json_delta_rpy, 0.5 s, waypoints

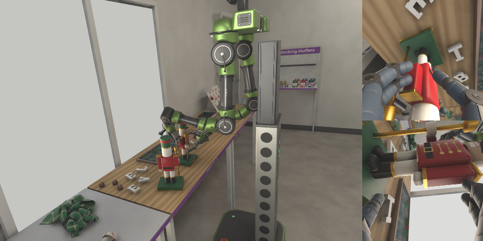R 420 35 963, 50 87 1, 0 -2 100, 120, tips 0 -69 145, 12 68 147, -12 68 147. L 440 180 1032, -17 -30 -94, 87 -48 0, 30, tips 0 24 146, 12 -23 147, -12 -23 147. Base. Camera -261 1380 1597, 45 -84 -30, -89 -45 -9

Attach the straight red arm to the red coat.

{"right": {"position": {"x": 0.9, "y": -19.7, "z": 2.0}, "rotation": {"roll": -0.1, "pitch": 0.2, "yaw": 0.5}, "thumb": {"thumb_x": 0.0, "thumb_y": 0.1, "thumb_z": 0.1}, "index": {"index_x": 0.0, "index_y": -0.3, "index_z": 0.1}}, "left": {"position": {"x": 0.0, "y": 8.9, "z": 0.0}, "grip": 0.23, "thumb": {"thumb_x": 0.0, "thumb_y": 0.4, "thumb_z": -0.2}, "index": {"index_x": 0.0, "index_y": 0.2, "index_z": 0.0}, "middle": {"middle_x": 0.0, "middle_y": -0.6, "middle_z": -0.2}}, "base": {"forward": -0.4, "left": -0.2, "turn_left": 0.0}}
